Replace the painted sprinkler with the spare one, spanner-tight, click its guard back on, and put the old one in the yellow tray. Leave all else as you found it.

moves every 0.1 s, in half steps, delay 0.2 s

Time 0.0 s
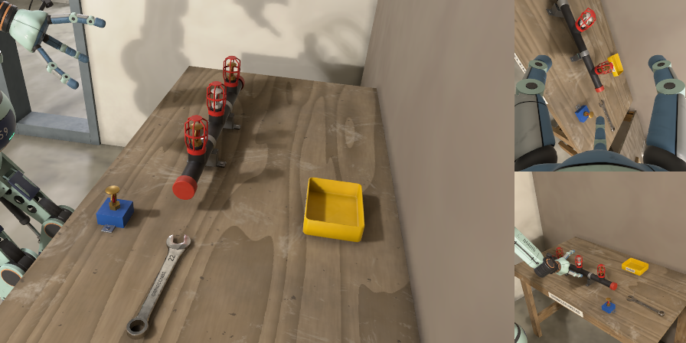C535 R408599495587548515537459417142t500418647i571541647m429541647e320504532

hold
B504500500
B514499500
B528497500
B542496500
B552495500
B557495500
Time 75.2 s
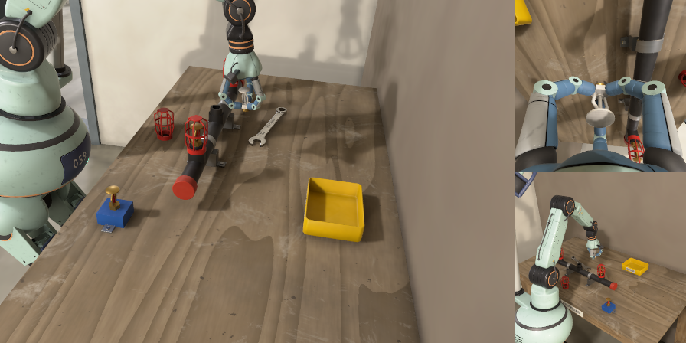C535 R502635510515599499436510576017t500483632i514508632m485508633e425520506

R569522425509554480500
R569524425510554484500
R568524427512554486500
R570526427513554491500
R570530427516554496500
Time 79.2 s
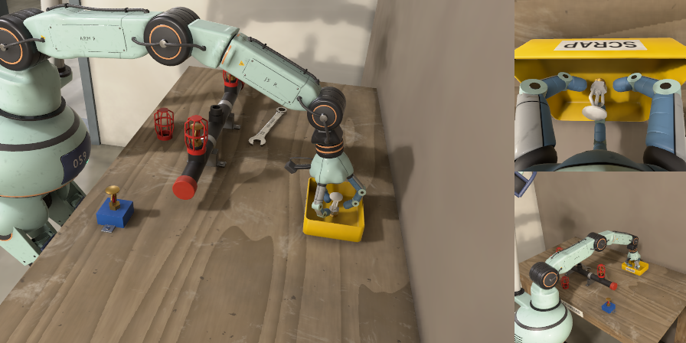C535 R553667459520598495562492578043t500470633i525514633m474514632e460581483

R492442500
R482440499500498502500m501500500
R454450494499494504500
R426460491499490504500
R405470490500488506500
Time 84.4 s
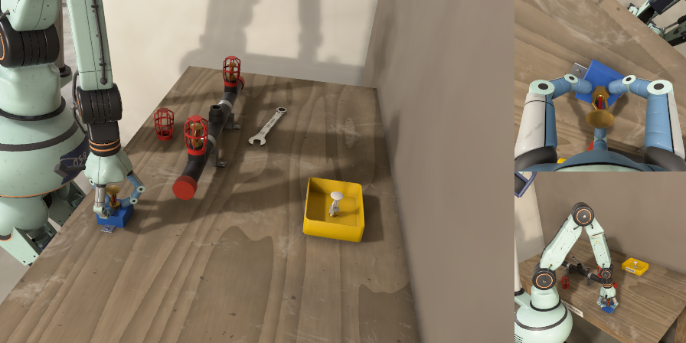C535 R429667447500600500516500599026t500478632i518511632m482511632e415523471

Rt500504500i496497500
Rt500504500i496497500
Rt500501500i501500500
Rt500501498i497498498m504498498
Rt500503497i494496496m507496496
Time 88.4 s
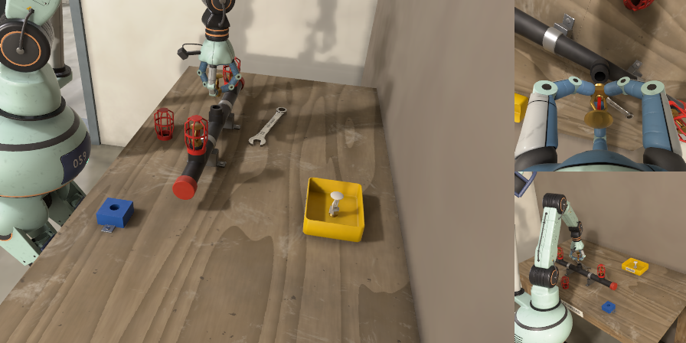C535 R477638535500600500516500599018t500483632i513507632m484509632e418517515

R500522500
R498512500
R498506500
Rt500504498i494496496m506497497
Ri494495496m507496496
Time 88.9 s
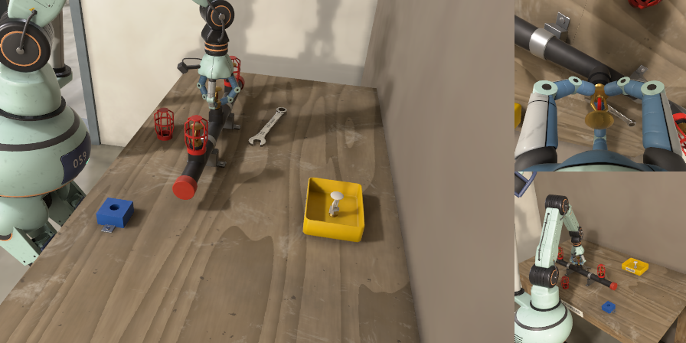C535 R477644535500600500516500599018t500483631i513507631m484509631e421519516

Rt500505498i493495496
R500504500500502500500
R500504500500522500500
R500504500500548500500
R500504500501574502500
R500504500501590502500
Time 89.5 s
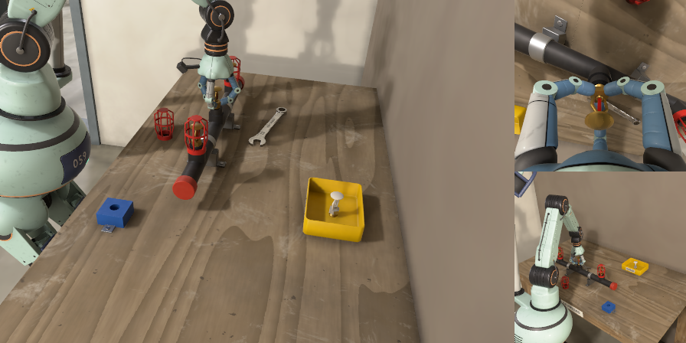C535 R477645535501600500533500594017t500483631i513507631m484509631e422519516

R500504500500600500500
R500504502500602500500
R502504500502600500500
R502504500502602500500
R502504500500602500500
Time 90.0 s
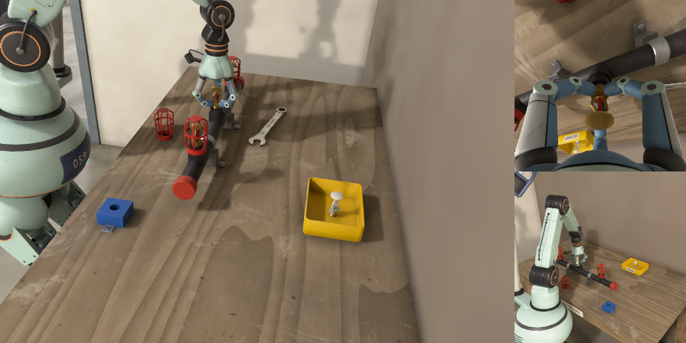C535 R478645536500600500591500541017t500483631i513507631m484509631e422519516

R502504500500602502500
R502504500501602502500
R502504500500602500500
R500502498500602500500
R500502498500602500500
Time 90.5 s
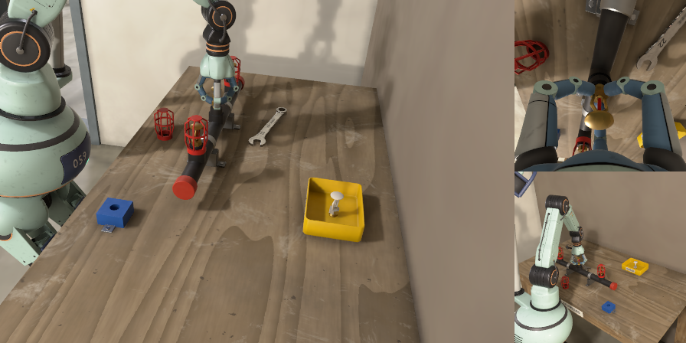C535 R478645536500600500586500450017t500483631i513507631m484509631e422519516

R502504499500602500500
R500504498500602500500
R500502498500602500500
R500502498500600500500
R500502498500602500500
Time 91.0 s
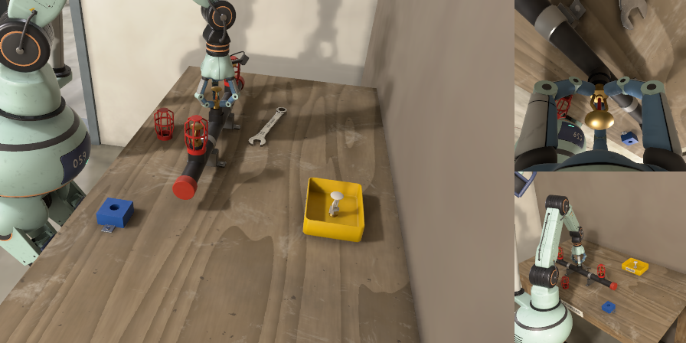C535 R478645535500600500499500400017t500483631i513507631m484509631e422519516

R500502498502602500500
R500502498502602500500i492496495m505495497
R500502498500594500500
R500498498500558500500
R500494500500520500500
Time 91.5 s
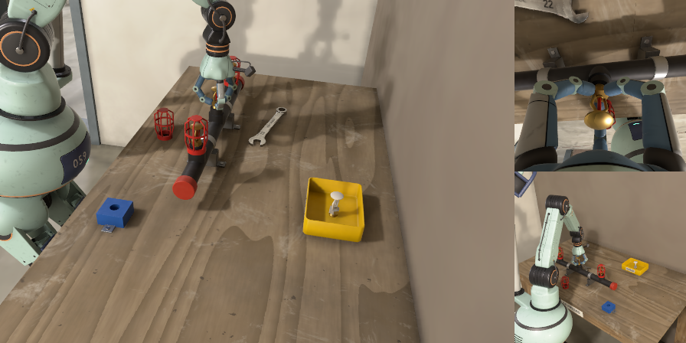C535 R478645535500600500419500442017t500483631i513507631m484509631e422519516

hold
hold
R500496502500492500500t500504498i494497496m505497497
R499496504500476500500t500501499i498499499m502499499
R499498504500442500500t500499500i501500500m499501500
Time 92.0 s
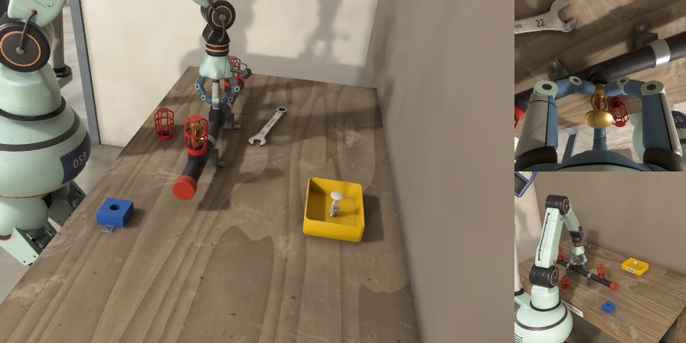C535 R478644535500600500415500447018t500483632i513507632m484508632e422519516

R498498501498410500500t500497500i503501500m497502500
R498498501498396500500t500495500i504501499m495503500
R500500502500394500500m496502500
R500502500500392500500m499500500
R500502500500392500500
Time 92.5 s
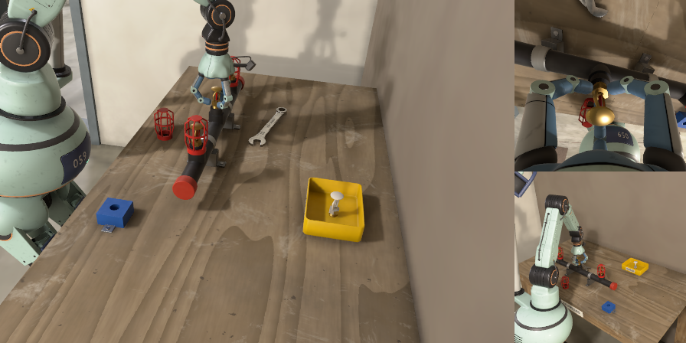C535 R478644535500600500479500402028t500478632i518510632m480511632e421519516

R500500500500392500500t500499500i502501500m501500500
R500500500500394500500
R500500500500392500500i502502501m500501501
R500500500500392500500
R500500500500392500500
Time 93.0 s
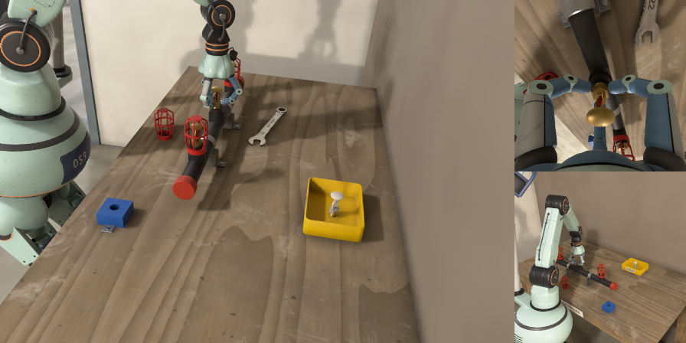C535 R478644535500600500573500431029t500477632i519511632m480511632e422519516

R500502500500392500500
R500502500500394500500
R500500500498394500500
R500500500498392500500
R500500500500392500500
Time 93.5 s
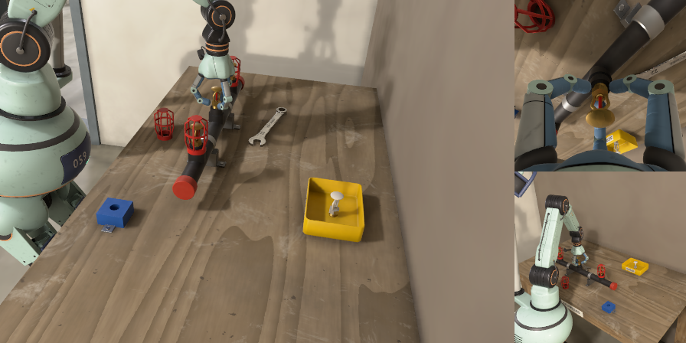C535 R478644535500600500597500526030t500477632i520512633m480511633e422519516

R500500500500392500500
R500500500500392500500
R500502500500394500500
R500502500500394500500
R500500500500392500500
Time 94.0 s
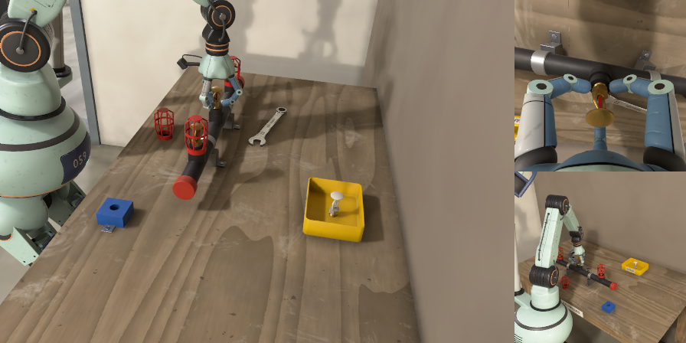C535 R478644535500600500529500596030t500477632i520512633m480511633e422519516

R500500500500392500500
R500500500500394500500
R500500500499394498500
R500500500499394498500
R500500500500400500500
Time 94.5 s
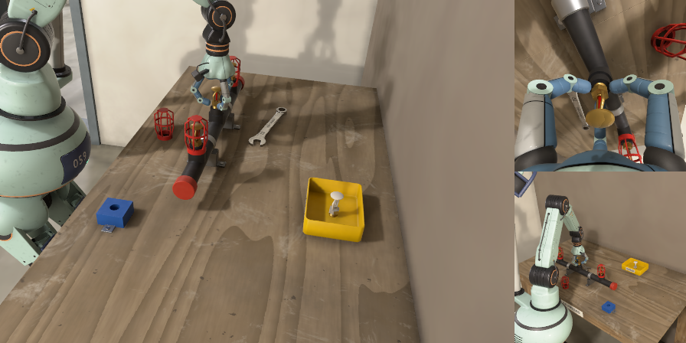C535 R478644535500600500433500575030t500477632i520512633m480511633e422519516

R500502500500436500500
R500502500500478500500
R500500500
hold
Rt500505500i496497500m505498500
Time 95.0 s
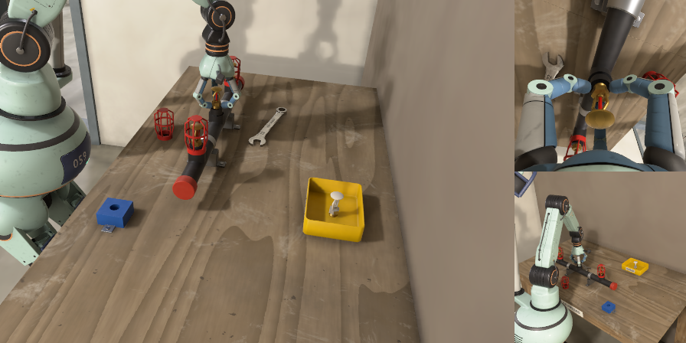C535 R478645535500600500406500535030t500477632i520512633m480511633e422519516

R500500500500502500500
R500500500500506500500t500505500i496497500m505497500
R500500500500506500500t500503500i495498500m504497500
R500500500500506500500t500503500i495498500m504497500
R500500500500508500500t500499500i498499499m502499499
R500500500500518500500t500502498i495497496m505497496
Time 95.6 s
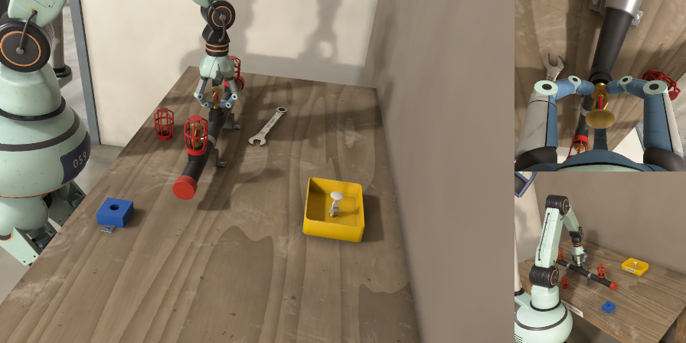C535 R478645535500600500408500538019t500482633i515509633m485509633e422519516

R500500500500552500500t500505496i492496493m508495493
R500500500500588500500t500506496i491496493m509494493
R500500500500604500500i491496494
R500498500500608500500i492497495m508495495
R500498500502608500500
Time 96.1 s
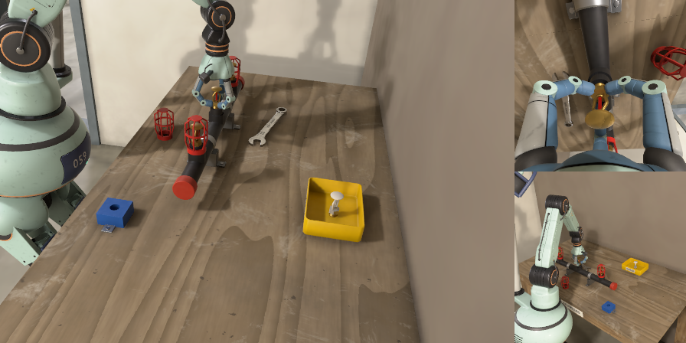C535 R478645535500600500437500577017t500483632i515507632m486509632e422519516

R500498500502606500500
R500498500500606500500
R500500500500608500500
R500498500500610500500
R498498500502608500500
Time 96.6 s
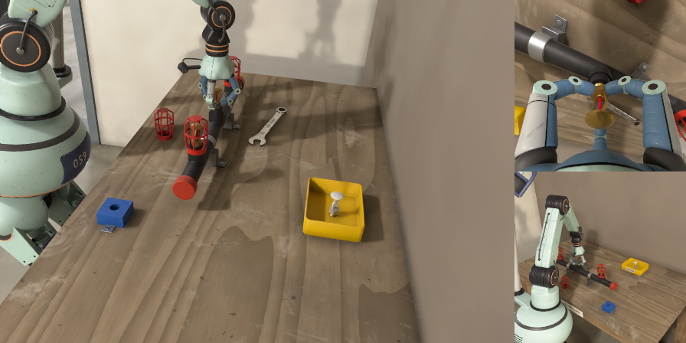C535 R478645535500600500542500591017t500483631i515507632m486509632e422519516

R498500500502608500500m507494494
R500498500500608502500
R500498500500606502500
R498500500500608500500
R498498500500608498500
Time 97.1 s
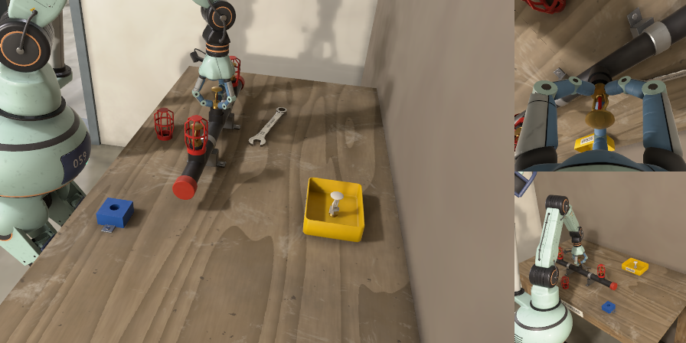C535 R478645535499600500599501512017t500483631i515508632m486508632e422519516

R500498500500608500500
R500498500502608500500
R500498500500608500500
R498498500500606500500
R500498500500608500500
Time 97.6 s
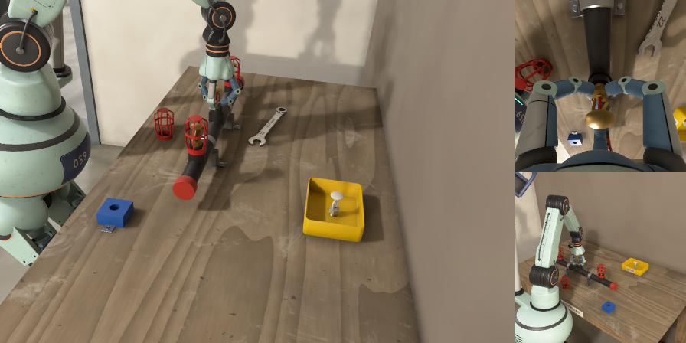C535 R478645535500600500561500421017t500483631i515508632m486508632e422519516

R500498500500608500500
R500498502500608500500
R500498500500608500500
R500498500500608500500
R500498500500606500500
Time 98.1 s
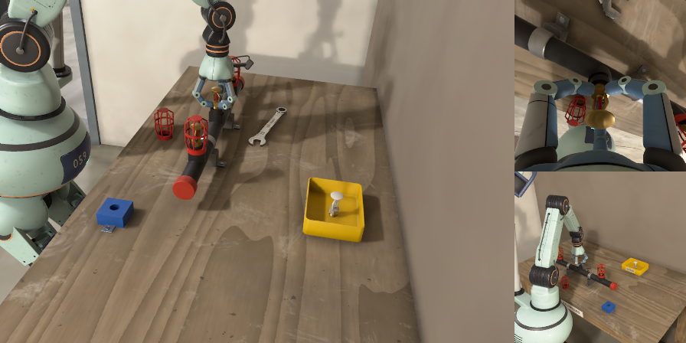C535 R478645535500600500464500407017t500483631i514508632m486508632e422519516

R500498500500600500500
R500498500500562500500
hold
hold
R500498500500500500500
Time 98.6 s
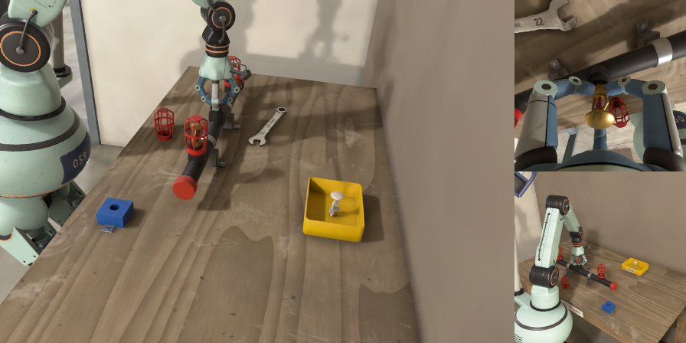C535 R478645535500600500413500450017t500483631i515508632m486508632e422519516

hold
R500498500500498500500t500503498i494497496m506495496
R500498500500490500500t500501500i498499499m502498499
R500498500500476500500t500499500i501501500m499501500
R500500500500444500500t500497500i503502500m497502500
R500500500500410500500t500495500i504502500m496503500
R500500500500396500500t500496500
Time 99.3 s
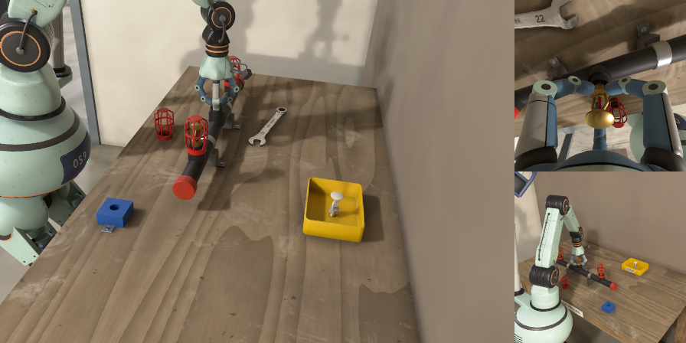C535 R478645535500600500421500438020t500482632i515509632m484509633e422519516

R500500500500394500500m498501500
R500500500500396500500i502501500m499501500
R500500500500394498500m499501500
R500500500500394498500i501501500
R500500500500394500500t500500501
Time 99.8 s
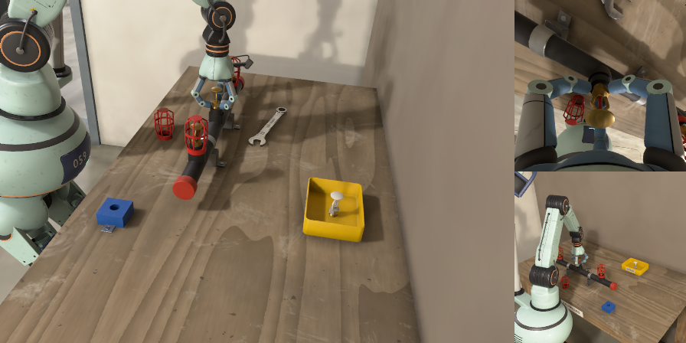C535 R478645535500600500507500400029t500477632i519511632m481511633e422519516

R500500500498394500500
R500500500500392500500
R500500500500394500500
R500500500500394500500
R500500500500394500500
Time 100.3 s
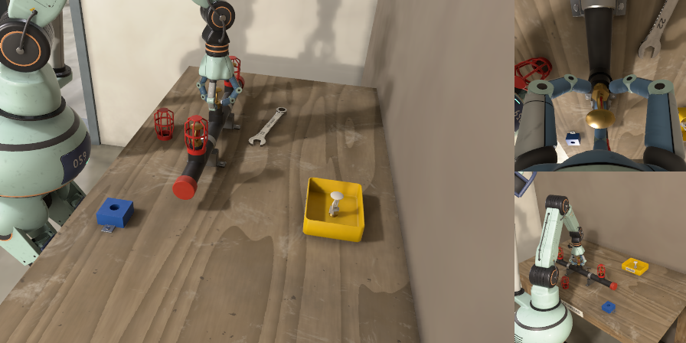C535 R478645535500600500589500454030t500477633i520511632m480512633e422519516

R500500500500394500500
R500500500500394500500
R500500500498394500500
R500500500498394500500
R500500500500394500500
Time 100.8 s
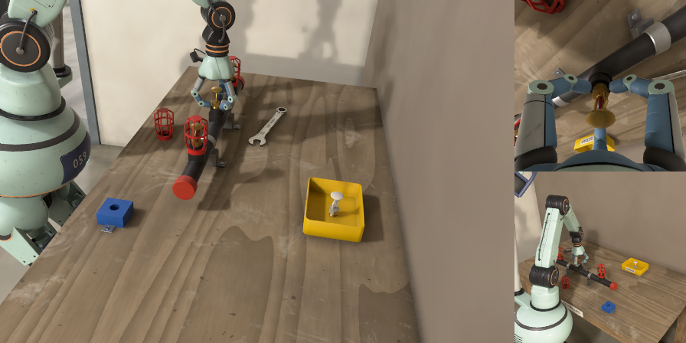C535 R478645535500600500587500550030t500477633i520511632m480512633e422519516

R500500500500394500500
R500500500500394500500
R500500500500394500500
R500500500500392500500
R500500500500394500500
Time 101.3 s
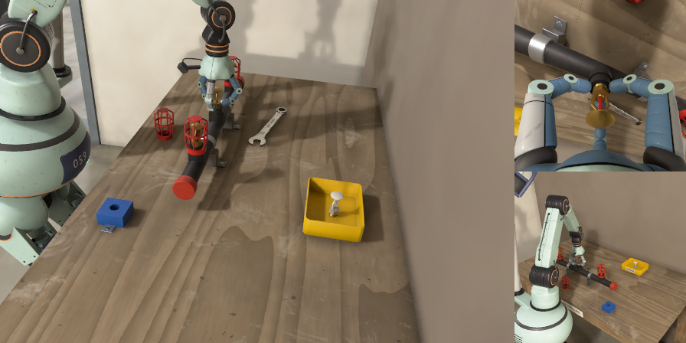C535 R478645535500600500504500600030t500477633i520511632m480512633e422519516

R500500500500394500500
R500500500500394498500
R500500500500400498500
R500500500498438500500
hold
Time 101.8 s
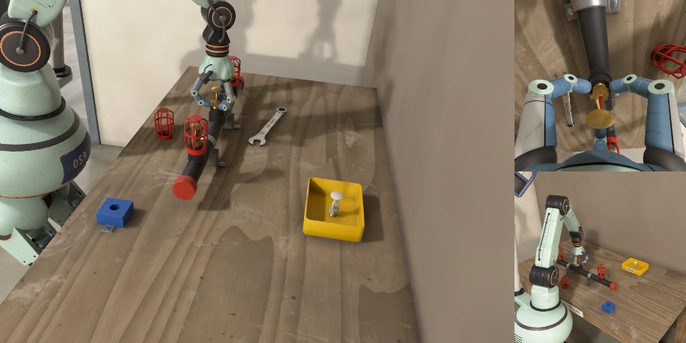C535 R478645535500600500418500557030t500477633i520511632m480512633e422519516

hold
R500500500500500500500
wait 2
R500500500500502500500t500505500i496498500m504497500
R500500500500506500500
R500500500500506500500t500505500i496498500m504497500
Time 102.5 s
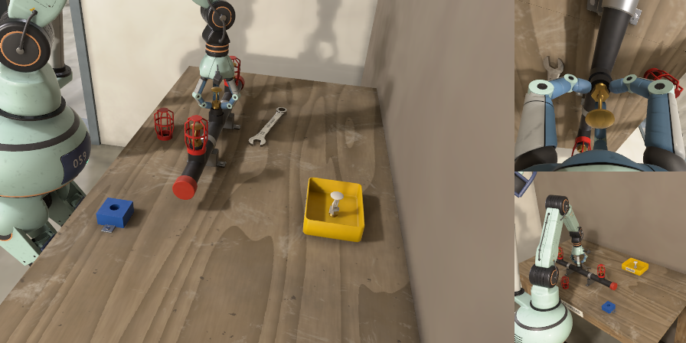C535 R478645535500600500409500541030t500477633i520511632m480512633e422519516

R500500500500506500500t500504500i496498500m505497500
R500500500500508500500t500499500i496498500m505498500
R500500500500516500500t500499500i500499500m501500500
R500500500502552500500t500502498i497498498m504498497
R500502500502588500500t500506496i493497495m507496494
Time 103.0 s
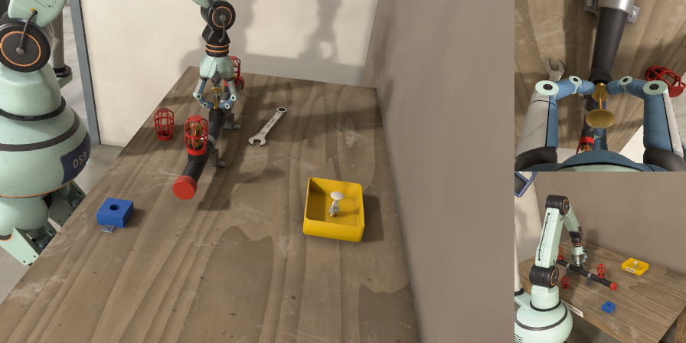C535 R478645535500600500412500548019t500482633i515509633m485509634e422519516

R500502500500602500500t500507496i490496494m509494493
R500500500500606500500
R500498500500606500500
R500498500500606500500
R500500500500606500500
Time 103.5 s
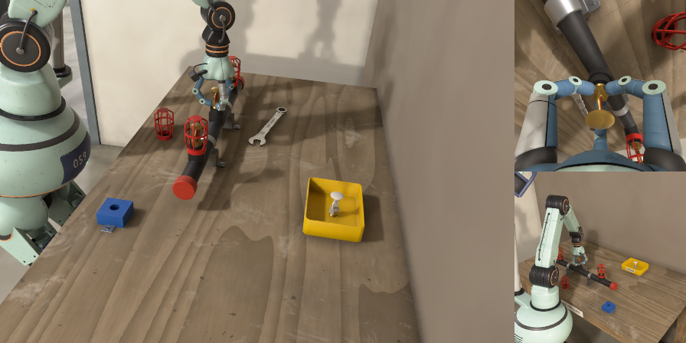C535 R478645535500600500478500598017t500483632i515508632m486509632e422519516

R500500500502606500500
R500498500502606500500
R500498500500606500500
R500500500500608500500
R498500500502606500500
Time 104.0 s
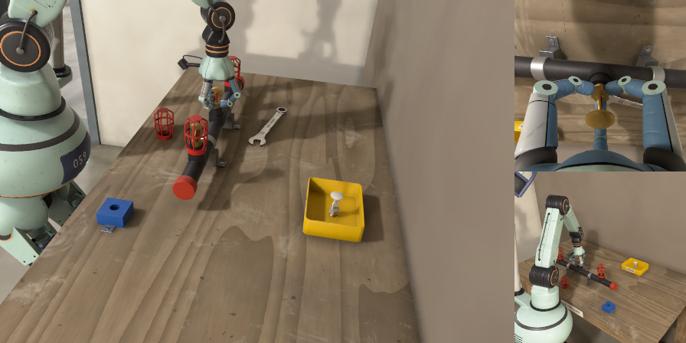C535 R478645535500600500563500578017t500483632i515508632m486509632e422519516

R498498500502606500500
R500500500500606502500
R500500500500606500500
R500498500500606500500
R500500500500606500500
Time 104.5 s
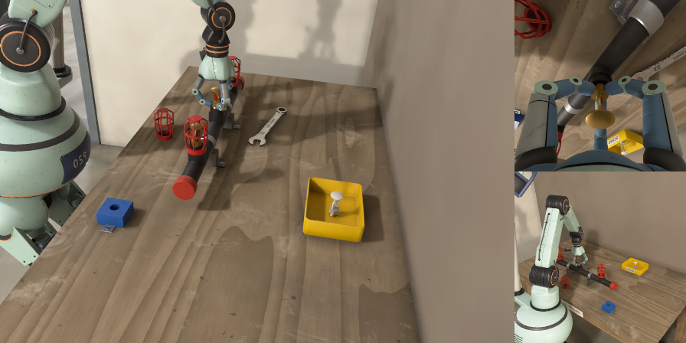C535 R478645535500600500598500478017t500483632i514508632m486509632e422519516

R500500500500606500500
R500498500500606500500m507494495
R500500500500606500500
R500500500500606500500
R500498500500608500500
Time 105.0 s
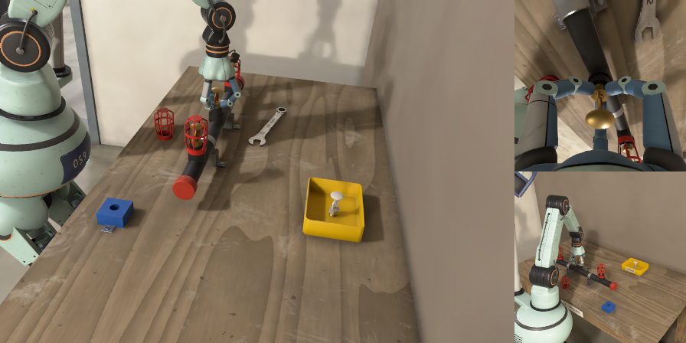C535 R478645535500600500543500410017t500483632i515508632m486509632e423519516

R500500500500608500500
R500500500500606500500
R500498500500606500500
R500500500500600500500
R500500500500560500500
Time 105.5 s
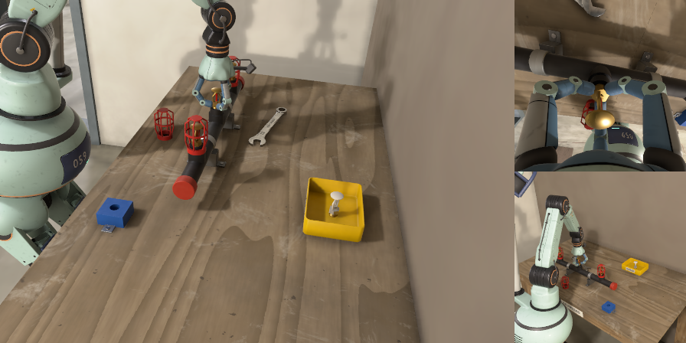C535 R478645535500600500446500416017t500483632i514508632m486509632e423519516

R500498500500520500500
Rt500505497i493497495m507495496
Rt500504498i494498497m505496497
R500500500500498500500t500503498i496499497m504497497
R500500500500490500500t500501499i498499499m502499499
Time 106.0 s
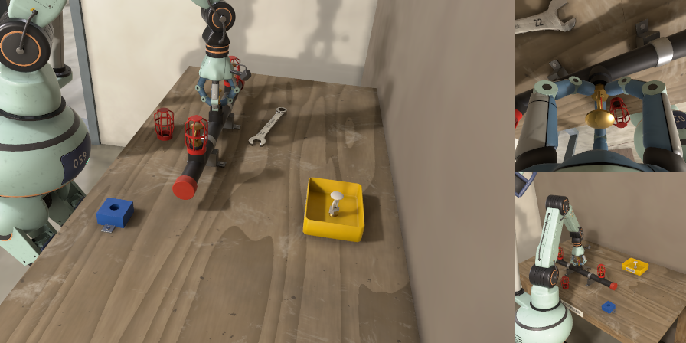C535 R478645535500600500413500450017t500483632i514508632m486509632e422519516

R500500500500476500500t500499500i501500500m499500500
R500500500500442500500t500497500i503501500m498501500
R500500500500410500500t500495500i504502500m496503500
R500500500500396500500t500494500i505503500m495504500
R500500500500394498500t500497500m496503500
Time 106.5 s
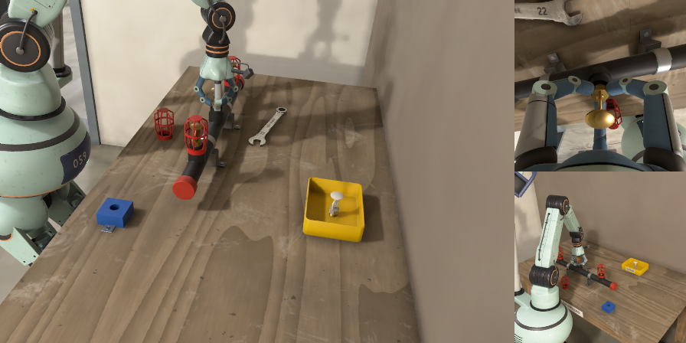C535 R478645535500600500434500425022t500481632i516509632m484509633e423519516

R500500500500392498500i502501500m498501500
R500500500500394500500
R500500500498394500500
R500500500498392500500
R500500500500392500500
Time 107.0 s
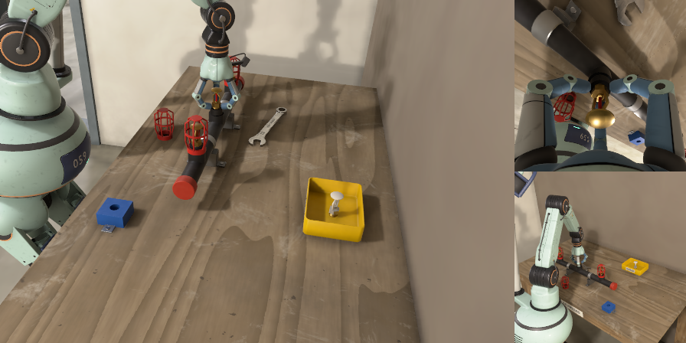C535 R478645535500600500529500404031t500477632i520512632m479512633e422519516

R500500500500394500500
R500500500500394500500
R500500500500392500500
R500500500500394500500
R500500500500394500500
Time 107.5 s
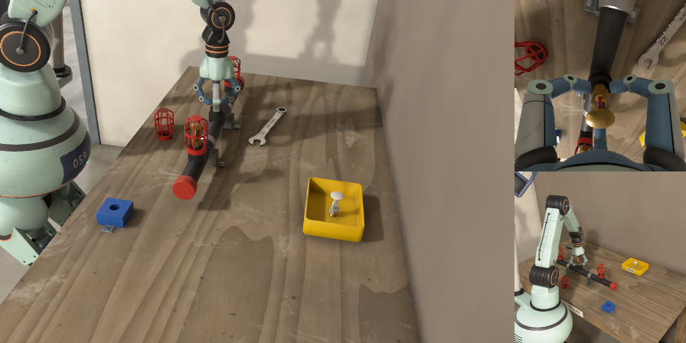C535 R478645535500600500597500475031t500477632i520512632m479512633e422519516

R500500500498394500500
R500500500498394500500
R500500500500392500500
R500500500500394500500
R500500500500392500500
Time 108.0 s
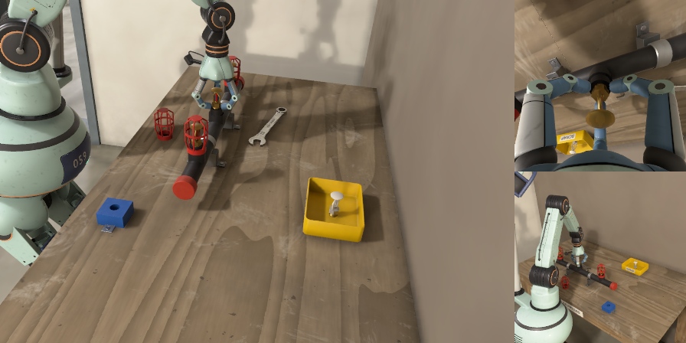C535 R478645535500600500572500569031t500477632i520512632m479512633e422519516

R500500500500394500500
R500500500498394500500
R500500500498394500500
R500500500500392500500
R500500500500392500500
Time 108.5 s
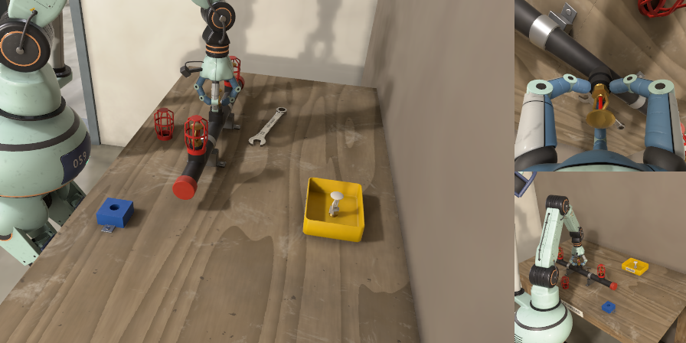C535 R478645535500600500479500598031t500477632i520512632m479512633e422519516

R500500500500394500500
R500500500500402500500
R500500500500438498500
hold
R500500500500498500500
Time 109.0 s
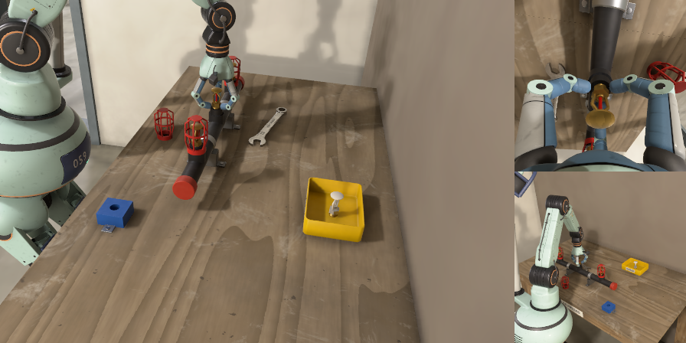C535 R478645535500600500408500539031t500477632i520512632m479512633e422519516

hold
Rt500506500i496498500m505497499
R500500500500502500500
R498500500500504500500i496498500m504497500
R500500500500506500500t500503500i496498500m504498500
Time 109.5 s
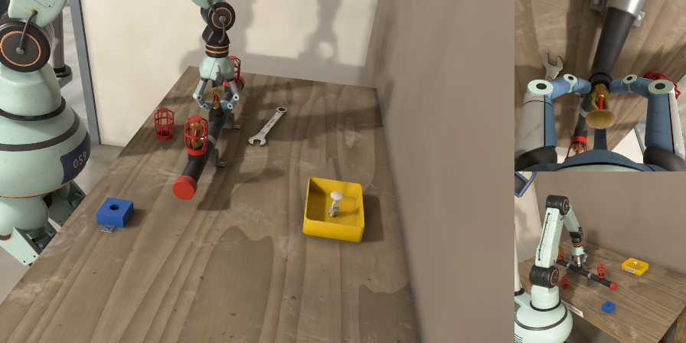C535 R478645535500600500407500536026t500480632i519511632m482511632e422519516

R500500500500506500500t500498500i496498500m504498500
R500500500500508500500i498499500m501500500
R500500500500518500500t500501499i497498498m503498498
R500500500500552500500t500505497i494497495m506496495
R500500500500588500500t500507496i491495493m509494493
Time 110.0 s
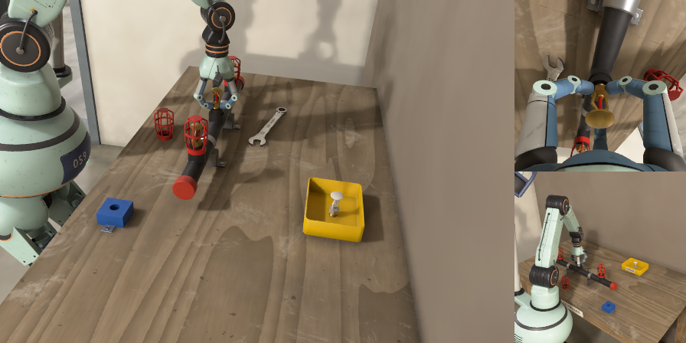C535 R478645535500600500409500541020t500481632i515509633m485509633e422519516

R500500500500604500500t500506497i492496494m508494494
R500500500500608500500
R500500500502608500500i492497495
R500498500502606500500
R500498500500606502500
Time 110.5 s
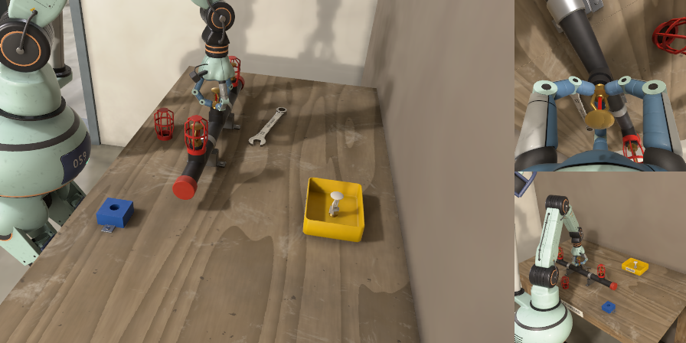C535 R478646535500600500474500596017t500483631i515507631m486509632e422519516

R500500500500608502500
R500500500500608500500
R500498500500606498500
R500498500502608500500
R500500500502608500500
